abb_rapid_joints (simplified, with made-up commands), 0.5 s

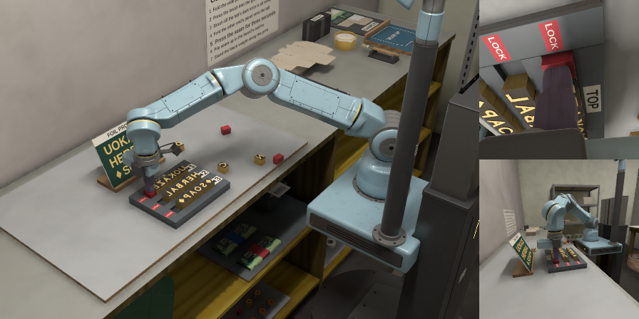R joints -31 62 42 57 -63 86 -47, 504 503 63, 0 1 -100, 100 -1 0, 0. Torso joints 439. Camera -496 1366 1064, 51 -64 -57, -78 -62 0
MoveAbsJ [-31.5,61.6,42.3,57.4,-63.0,86.0,-46.9], v10, fine, tool0;
g_MoveTo 0.0;
Set_torso [439.1];

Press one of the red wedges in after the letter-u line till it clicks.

MoveAbsJ [-31.0,60.5,44.4,59.9,-64.6,87.1,-45.2], v30, fine, tool0;
g_MoveTo 33.0;
